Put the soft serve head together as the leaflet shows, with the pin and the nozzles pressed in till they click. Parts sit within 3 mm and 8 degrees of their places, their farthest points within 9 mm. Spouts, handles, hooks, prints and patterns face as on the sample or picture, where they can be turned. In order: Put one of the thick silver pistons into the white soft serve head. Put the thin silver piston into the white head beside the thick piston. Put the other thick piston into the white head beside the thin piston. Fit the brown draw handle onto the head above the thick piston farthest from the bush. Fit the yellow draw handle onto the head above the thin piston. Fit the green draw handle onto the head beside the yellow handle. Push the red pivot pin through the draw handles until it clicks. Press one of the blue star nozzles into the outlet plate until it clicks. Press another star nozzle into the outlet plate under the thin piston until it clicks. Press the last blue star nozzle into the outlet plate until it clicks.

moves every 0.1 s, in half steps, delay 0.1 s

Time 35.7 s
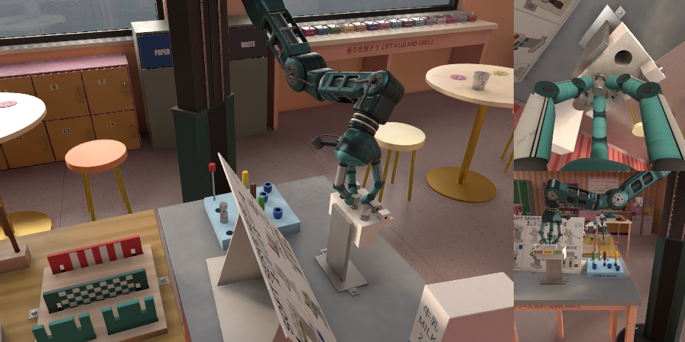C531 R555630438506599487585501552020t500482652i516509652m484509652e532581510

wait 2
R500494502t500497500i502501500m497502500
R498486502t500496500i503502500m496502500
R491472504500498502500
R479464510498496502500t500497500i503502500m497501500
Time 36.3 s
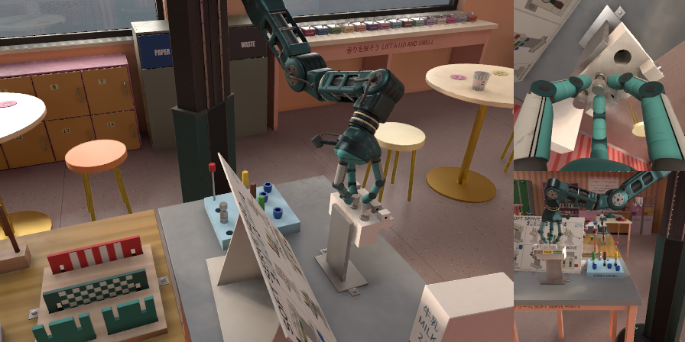C531 R555629438506599487585501552027t500478652i518511652m481511652e532581510

R462470526498494502500t500496500i504503500m496502500
R444482541498492502500
R427500552498490502500
R417518560498488502500
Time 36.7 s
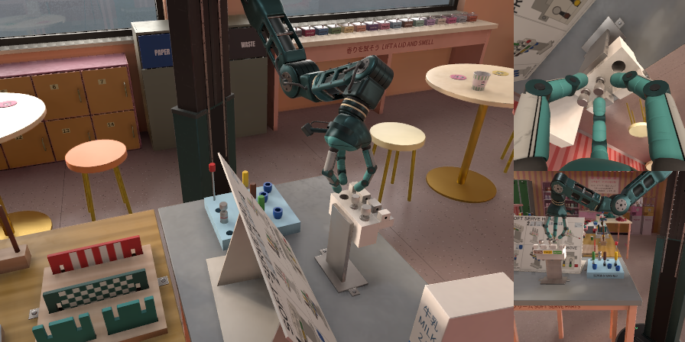C531 R548623442506599486583503556036t500474652i523513652m477513652e528588514

R410534564500488502500
R406540564499490504500
R405540561499490504500
R403538559501490504500
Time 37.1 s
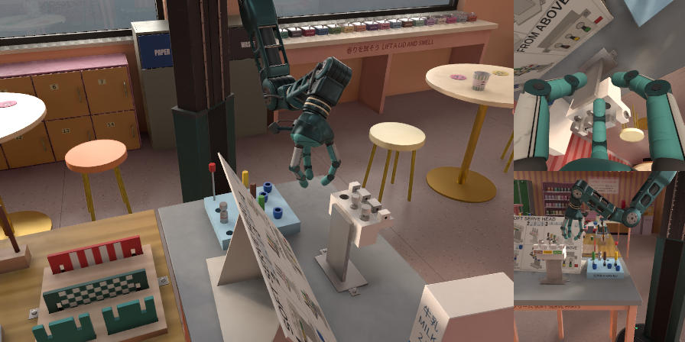C531 R530629455506599485578505562038t500473652i523514653m477514652e516603528

R400536556503490505500
R399534552503490505500
R396532547503490507500
R395532543503488507500
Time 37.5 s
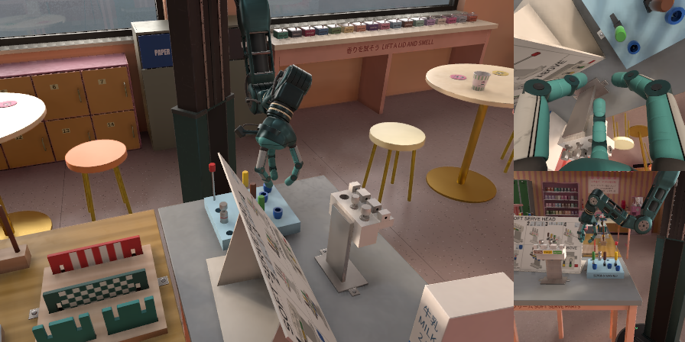C531 R510636467504599486573506568038t500473652i523514653m476514652e504611542

R396538537503488507500
R399544531503488507500
R412548528503488505500
R427548523501490504500
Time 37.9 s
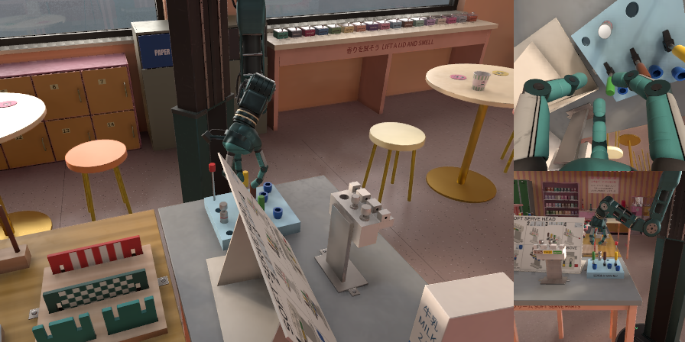C531 R489644474501599488567508574038t500473652i523514653m476514652e497614554

R451540516499492504500
R471528510
R487514503
R496506501500500500500
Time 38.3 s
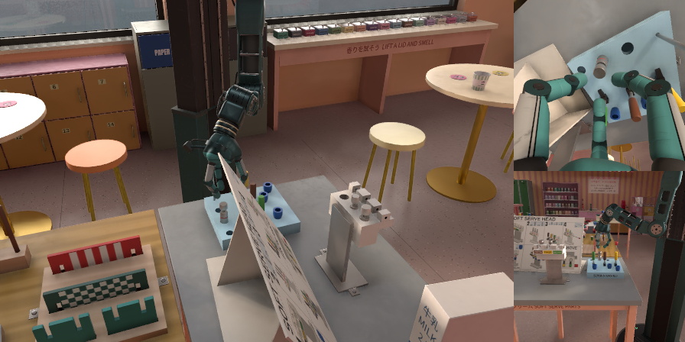C531 R477652478500599489563509578038t500473652i523514653m476514652e496615561

hold
hold
R500508498
R500520498
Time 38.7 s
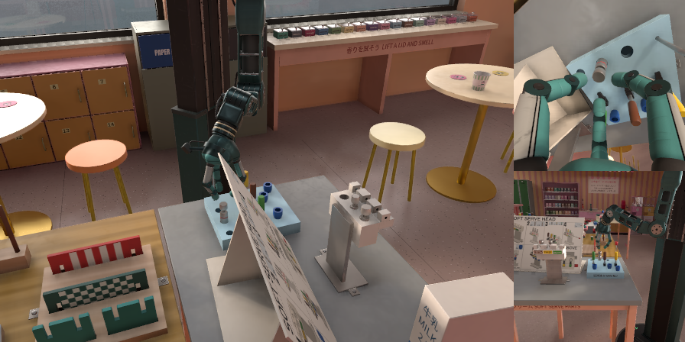C531 R477653478500599489562509578038t500473652i523514653m476514652e496615561

R501534496
R501542496t500502500i497499500m502499500
R501538496t500504500i496497500m504498500
R500528498i496497500
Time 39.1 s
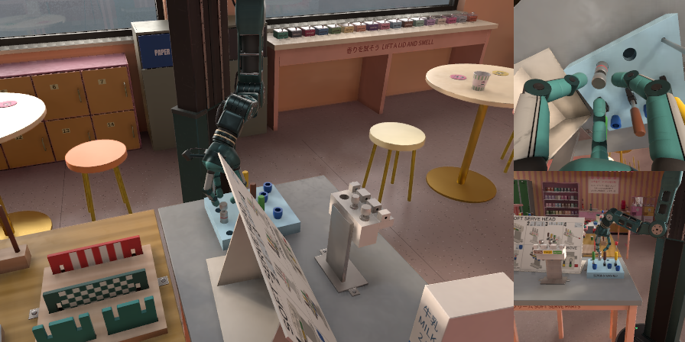C531 R477659478500599489563508578037t500473652i523513653m477513652e496615562

R500514498500498502500t500504500i495497500m504498500
Rt500504500i495497500m504498500
R500500500500500500500t500504500i495497500m504498500
Rt500504500i495497500m504498500
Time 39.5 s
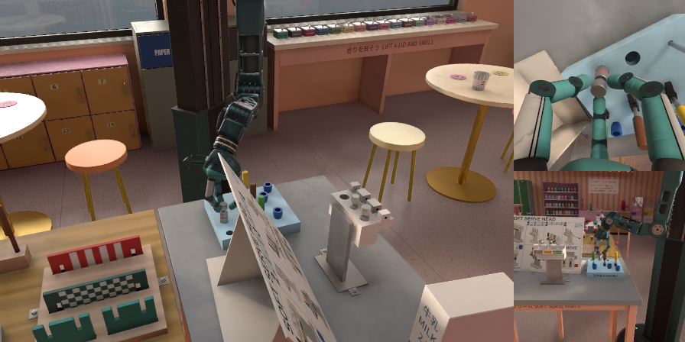C531 R477663477499599489562509578025t500479652i517510653m481511652e496615562

Rt500504501i495497500m504498500
Rt500499500i499500499m504498500
Rt500507496i489494493m510494494
Rt500516491i479488486m520488487
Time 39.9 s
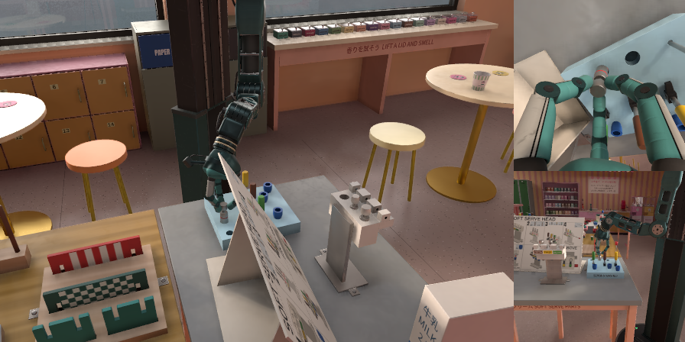C531 R477662477500599489562509578019t500481653i514508653m485509653e496615562

Rt500518491i478487486m521488486
Rt500516492i480488487m519489488
Ri481489488
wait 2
R500496500
hold
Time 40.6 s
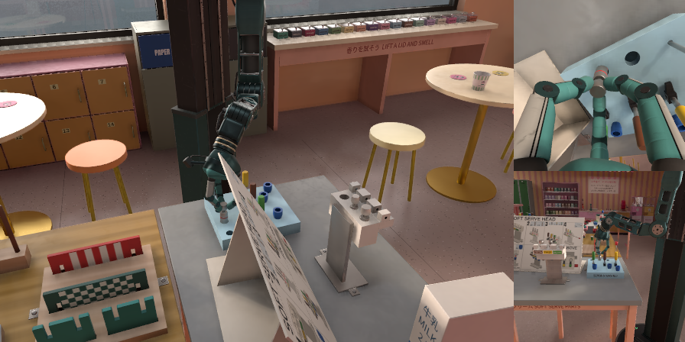C531 R477663477500599489562508578016t500482652i513507652m486508652e496615562

hold
hold
R500492500
R500482498
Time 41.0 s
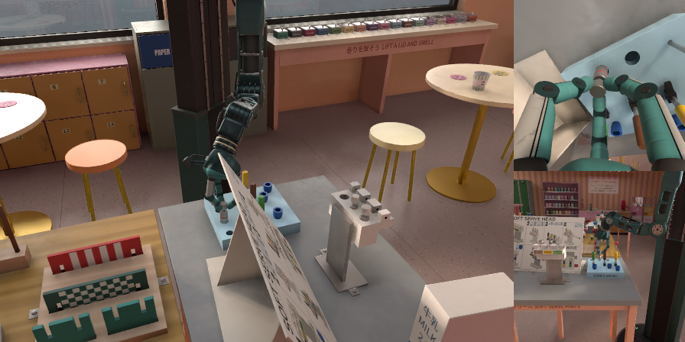C531 R477662477500599489562508578016t500482652i513507652m486508652e496615562

R503462497500498500500
R510444494
R525428489500494502500t500518491i478487486m521487486
R540420484500490502500t500520489i476485483m524486483
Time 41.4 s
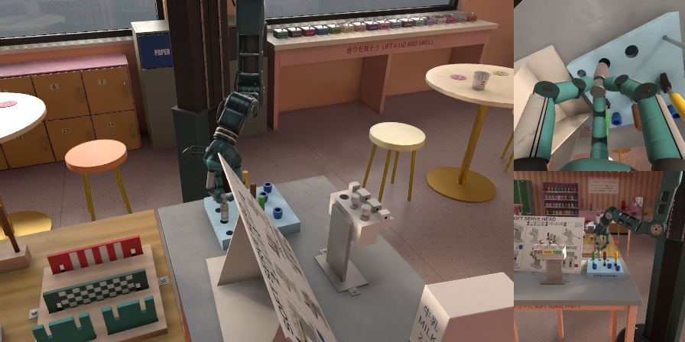C531 R478654476500599489561509578016t500483652i513507652m486508652e496615560

R559416482500486502500t500522488i474484481m526484481
R574418479500484502500i474484481m526484481
R585428475498482502500i474484481m526484481
R592436471498482502500i474484481m526484481
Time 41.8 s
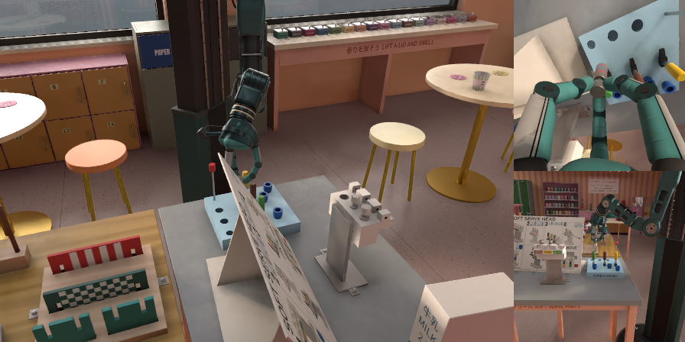C531 R491637472499599488553511584015t500483651i512507652m486508652e497614553

R595444467498482500500
R598448464498482500500
R599452460498480498500
R599456458500482498500
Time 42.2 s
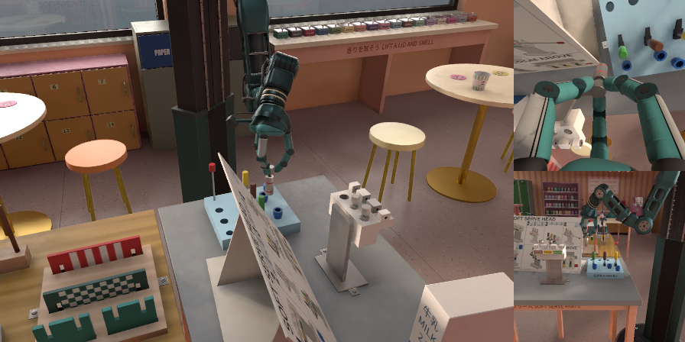C531 R510626465500599486541513590015t500483651i512507652m486508652e503611542

R600458456502482498500
R602458455502482498500
R602462455502480498500i474484482m526484481
R600468456502480498500i474484482m526484481
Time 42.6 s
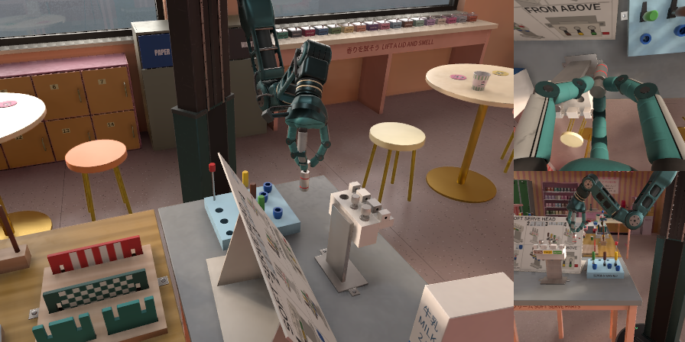C531 R531618456502599488529511595015t500483651i512507652m486508652e513604529

R590480462502482498500i474484482m526484481
R576492471502484498500i474484481m526484481
R555504481500488498500i474484481m526484481
R533508489500492498500i475484481m526484481
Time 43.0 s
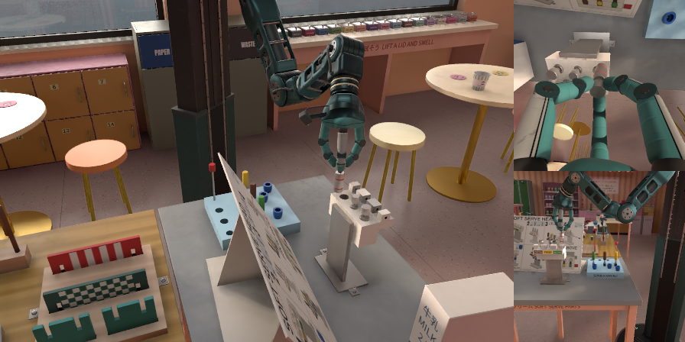C531 R549615449503600491517508598015t500483651i512507652m486508652e523596520

R513506495i475484481m526484481
R504500499i475484481m526483481
Ri475483481m526483481
Ri475483481m526483481
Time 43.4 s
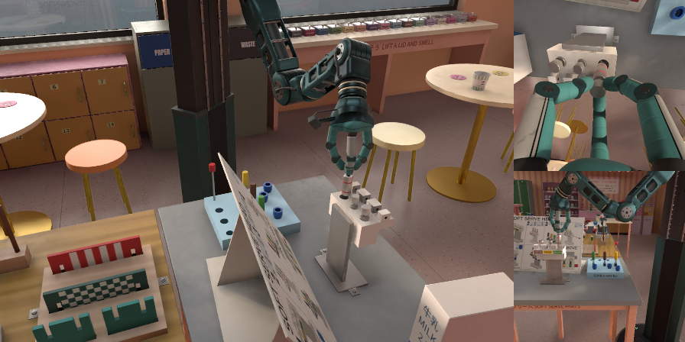C531 R552616448504600491515508599015t500483651i512507652m486508652e524595520

Ri475483481m526483481
R498500502i475483481m526483481
R498504502i475483481m526483480
R498506502502500502500i475483482m526483481
R498506502i475483482m526483481
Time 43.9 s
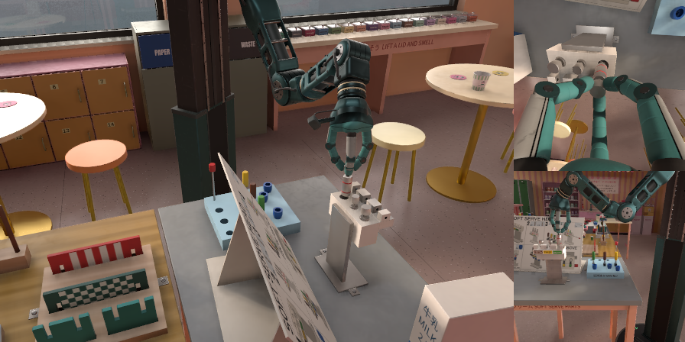C531 R552617448504600491515508599015t500483651i512507652m486508652e524595520

Ri475483481m526483480
Ri475483481m526483480
Ri475483482m526483481
Ri475483482m525483481
Ri475483482m525483481
R498500500i475483482m525483481
R498504500i475483482m525483481
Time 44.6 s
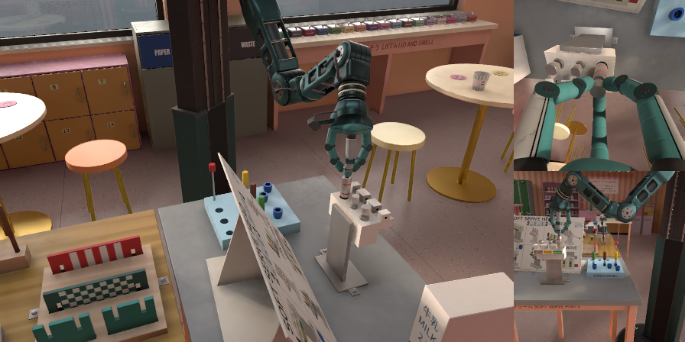C531 R551617448503600492515508599015t500483651i512507652m486508652e524595520

R500512500502500502500i475483482m525483481
R500518502i475483482m525483481
R500520502i475483482m525483481
R500520502i475483481m525483481
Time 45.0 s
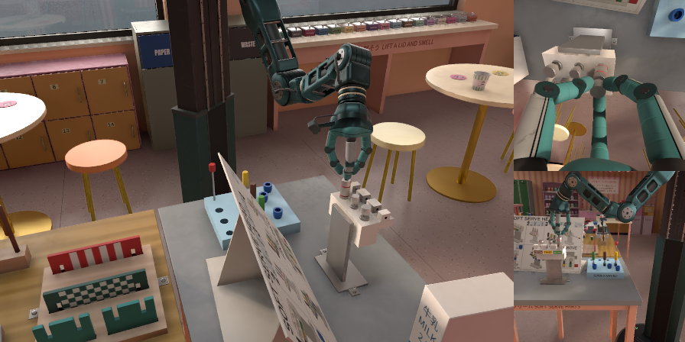C531 R551619448503600492515507599015t500483651i512507652m486508651e524595520

Ri475483481m525483481
R500512500i475483481m525483481
Rt500522487i475483481m525483481
Ri475483481m525483481
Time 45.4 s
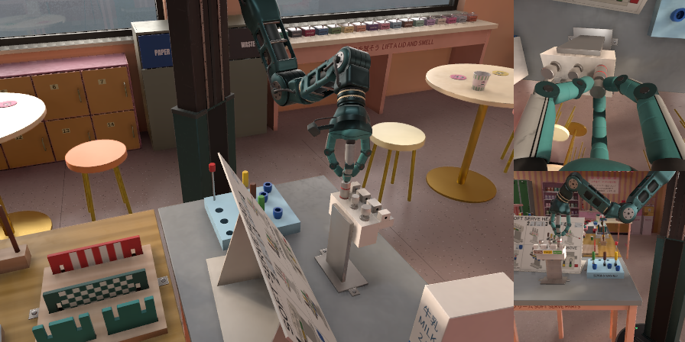C531 R551621448503600492515508599015t500483651i512507652m486508651e524596521

R500510502i476483482m525483482
R500518502i476483482m525483481
R500526502i476483482m525483481
R500540500500500502500i476483482m525483481
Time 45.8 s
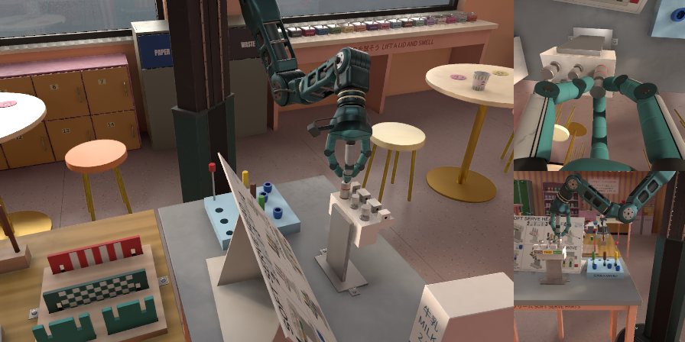C531 R551621448503600492515508599015t500483651i512507652m486508651e524596521

R500548500i476483482m525483481
R500552500i476483482m525483482
R500546500i476483482m525483482
R498536500i476483482m525483482
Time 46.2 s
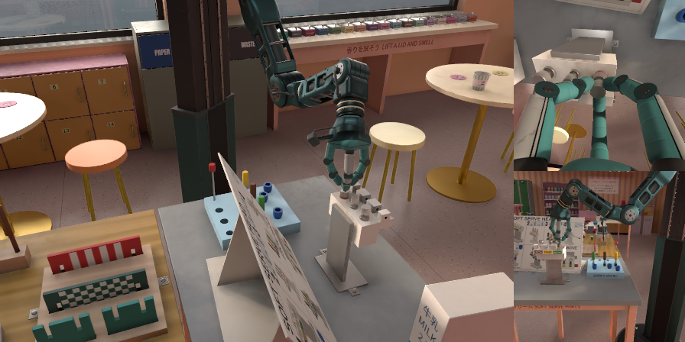C531 R551628448502600491515509599015t500483651i512507652m486508651e523598523

R498526500i476483482m525483482
R498520500i476483482m525482481
Ri476483482m525482481
Ri476483482m525482481
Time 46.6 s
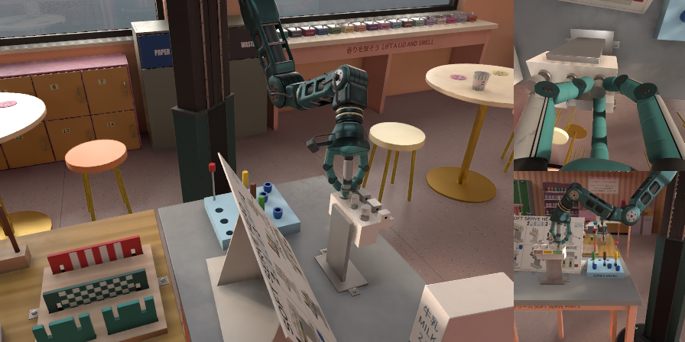C531 R551630448503600490515509598015t500483651i512507652m486508651e522599524

Ri476483482m525482481
Rt500517491i481486487m519486487
R500514500t500506498i493495497m507495497
R500508500t500499500i501500500m500500501
R500504500t500499500m499500500
R500500500t500499500i501501500m499501500
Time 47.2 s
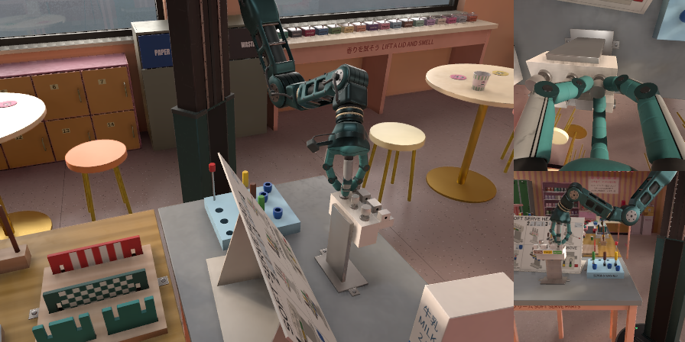C531 R551630448502600491515509599018t500482652i513508652m485509652e522599524

Rt500499499
Rm500500499
hold
hold
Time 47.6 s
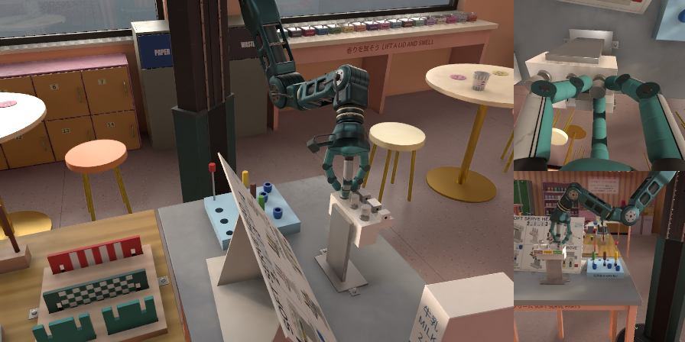C531 R551630448502600492515508599021t500480651i515508652m483510652e522599524

hold
hold
hold
R500502500
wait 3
R500494500t500496501i506504500m496502501
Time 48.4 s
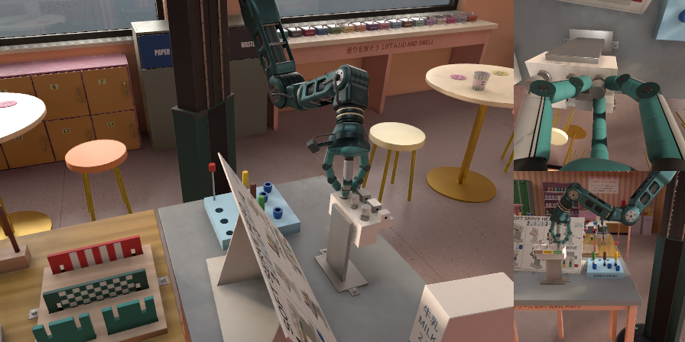C531 R551631448502600491515508599021t500480651i515508652m483510651e522599524

R498488502t500495501i507504500m494503501
R490478506t500496501
R481474514500502500500
R466478525498504498500m499500500
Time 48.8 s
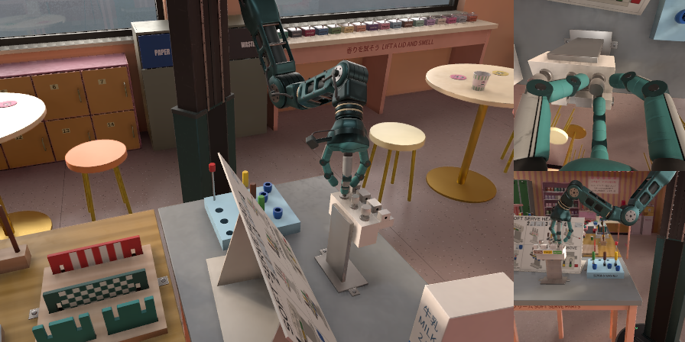C531 R550627449502600491515508599033t500475652i521512652m478512652e522598524

R451488538498504498500
R434508549501504496500
R424524557503506497500
R419534562502506498500
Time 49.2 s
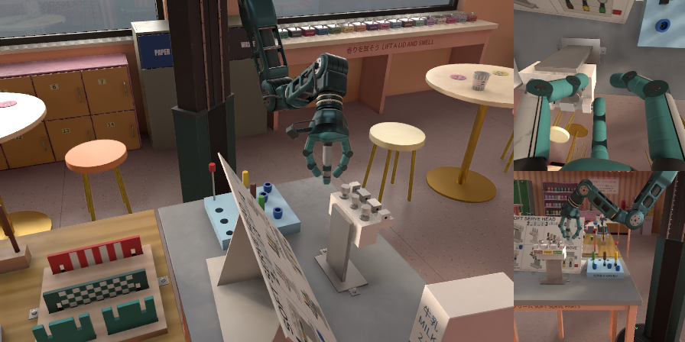C531 R539627457504599491518508598034t500475652i521512652m478513652e517603529

R419536562502506498500
R419536562502506498500
R419532564500506498500
R418528566500506500500
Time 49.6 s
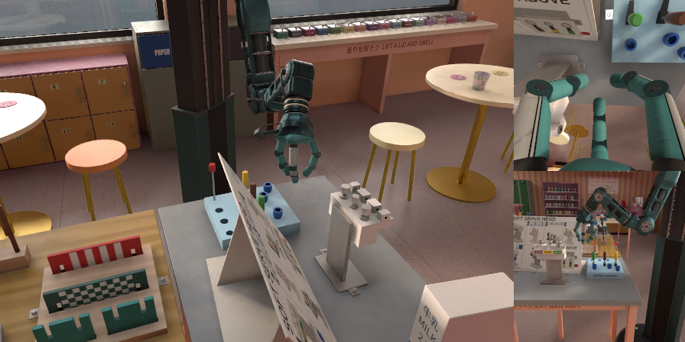C531 R523634470505599492523507597034t500475652i522512652m478513652e506611543

R418526566502508500500
R421530565502508500500
R425534562500508500500
R438536552500506500500
